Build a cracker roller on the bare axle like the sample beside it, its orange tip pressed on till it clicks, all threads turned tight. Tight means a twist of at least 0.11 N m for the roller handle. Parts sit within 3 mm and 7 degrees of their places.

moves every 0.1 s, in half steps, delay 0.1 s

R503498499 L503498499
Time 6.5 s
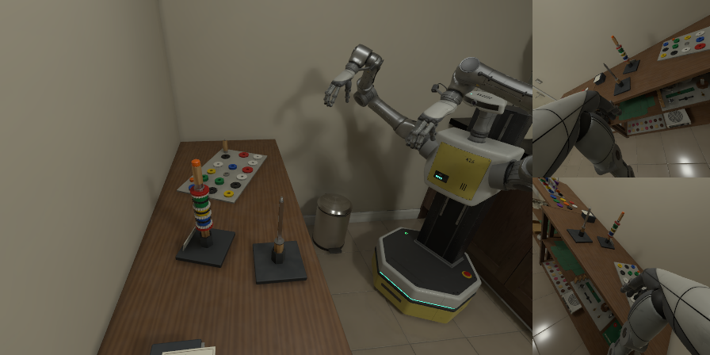C531 R590590576500600500414500450104t509490633i525612635m507613635r489613631e647598645 L644596478500600500586500550104t509510633i525388635m506387635r489387631e718564423

R503492499 L503494499
R503480499e498484499 L503482499e497484501
R504464500e500466500 L504466500e498468499
R504452500e498456499 L504452500e497458501
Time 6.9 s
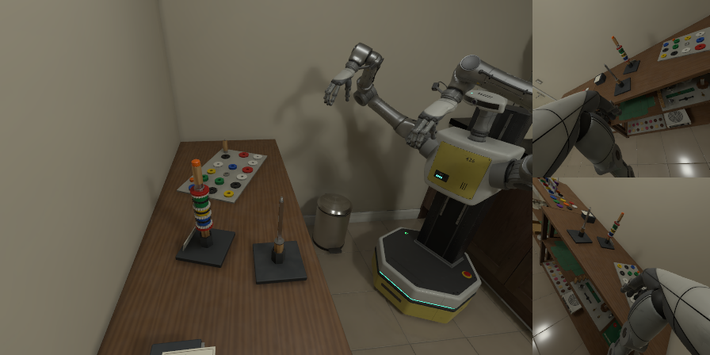C531 R590585576500600500414500450104t509490633i525612635m507613635r489613631e646594645 L644591478500600500586500550104t509510633i525388635m506387635r489387631e718560423

R504446500e494456495 L504446500e496458503
R503448499e494456495 L503448499e496458503
R503454499e496458498 L503456499e497458501
R504458497e498458499 L503460499e498458499
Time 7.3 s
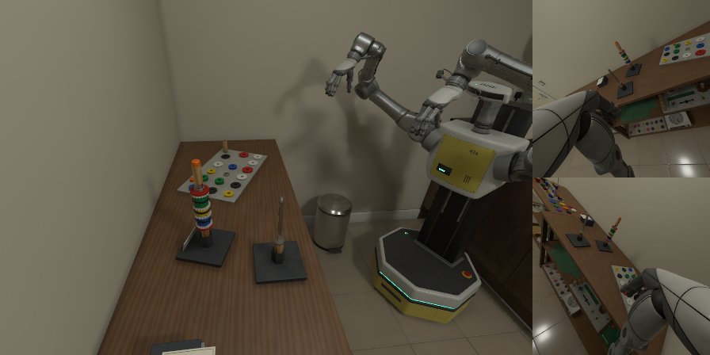C531 R590575576500600500414500450104t509490633i525612635m507613635r489613631e646585644 L644582478500600500586500550104t509510633i525388635m506387635r489387631e718551423

R504456497e498456499 L503456499e498458499
R504454500e498456499 L504456497e498458499
R504458500e501458503 L505460498e496460498
R503470499e506464505 L504470500e495466497
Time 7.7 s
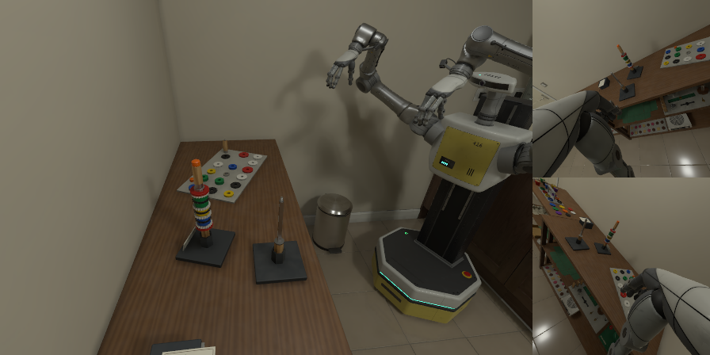C531 R590566576500600500414500450104t509490633i525612635m507613635r489613631e646576645 L644573478500600500586500550104t509510633i525388635m506387635r489387631e718542423

Le496482498
hold
hold
hold
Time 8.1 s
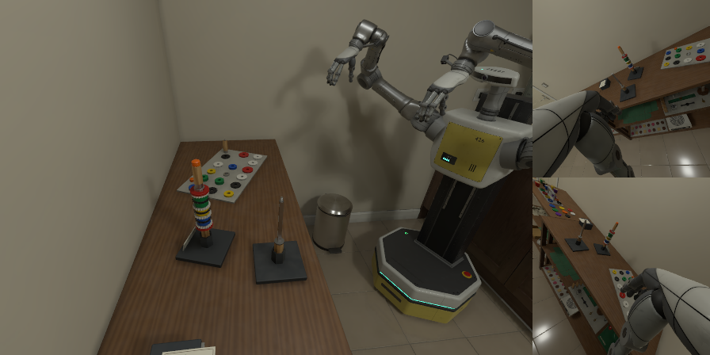C531 R590565576500600500413500450104t509490633i525612635m507613635r489613631e647573645 L644572478500600500586500550104t509510633i525388635m506387635r489387631e718539423

hold
hold
Li499500500m500507500r500502500
L503498499i496500500m499528494r499521500
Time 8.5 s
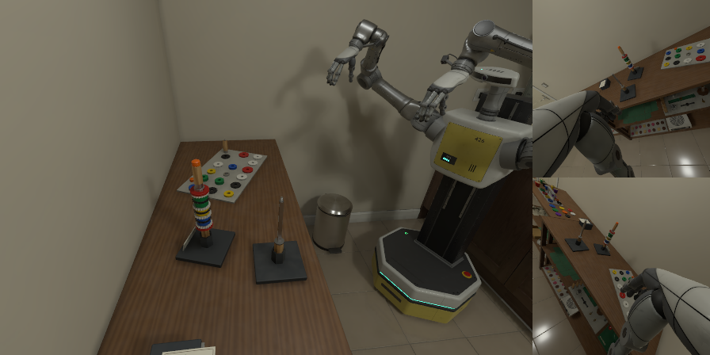C531 R590565576500600500414500450104t509490633i525612635m507613635r489613631e647573645 L644572478500600500586500550104t509510633i525388635m506389635r489387631e718539423

Li493500500m499554474r499555485
Li493500500m500554451r500562458
Lr501543444
Lr502515458
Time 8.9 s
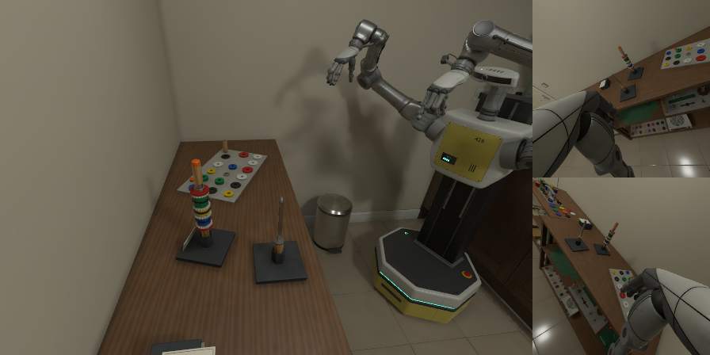C531 R590565576500600500414500450104t509490633i525612635m507613635r489613631e647573645 L644572478500600500586500550074t509510633i517388634m506452588r488457582e718539423

Lm501502492
Lm501501494r501500494
hold
hold
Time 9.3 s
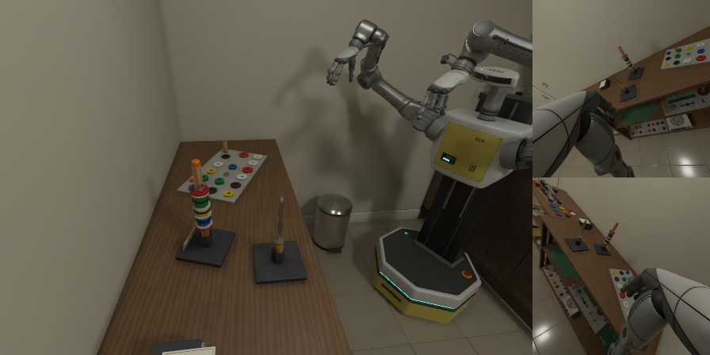C531 R590565576500600500414500450104t509490633i525612635m507613635r489613631e647573645 L644572478500600500586500550074t509510633i517388634m507453581r490457571e718539423

hold
Ri499500500m500496500
Ri497500500m499475496r499483501
Ri494500500m499446477r499454491
Ri493500499m500444458r500435460
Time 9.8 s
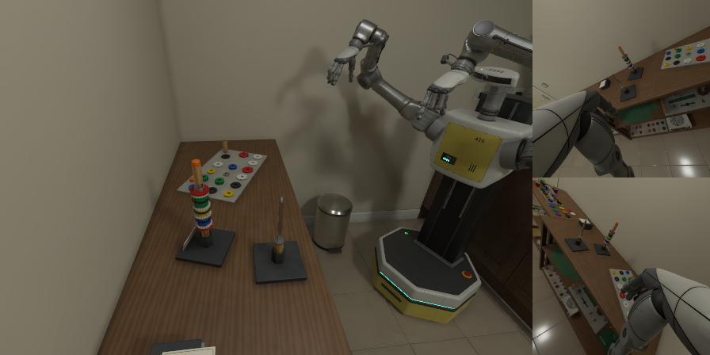C531 R590565576500600500414500450091t509490633i522612635m506582629r488591631e647573645 L644572478500600500586500550073t509510633i517388634m507453580r490457571e718539423

Rm501466455r501452443
Rm501488473r502480454
Rm501497490
Rm500499494r501500494
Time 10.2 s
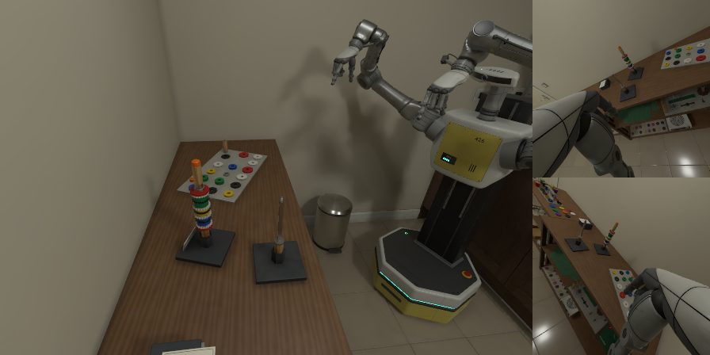C531 R590565576500600500414500450074t509490633i517612634m507548585r489543574e647573645 L644572478500600500586500550073t509510633i517388634m507453580r490457571e718539423

hold
Rm500500496
hold
R503498490
R494500457492496498500
